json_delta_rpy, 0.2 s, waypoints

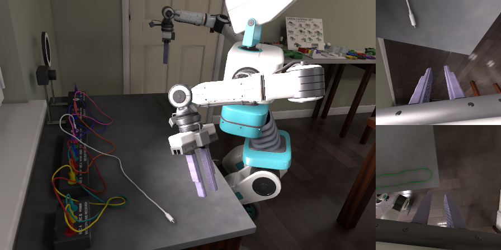R 539 -318 922, 0 -1 -100, 32 -95 1, 30. L 85 599 867, -43 28 -86, -54 -84 0, 30. Base. Camera 22 1183 1370, 20 -86 -47, -96 -27 9

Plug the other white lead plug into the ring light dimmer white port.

{"right": {"position": {"x": 0.0, "y": 0.6, "z": 0.2}}, "left": {"position": {"x": -34.6, "y": 22.7, "z": -14.4}, "rotation": {"roll": 1.7, "pitch": 3.4, "yaw": -4.0}}, "base": {"forward": 0.0, "left": 0.1, "turn_left": 0.0}}
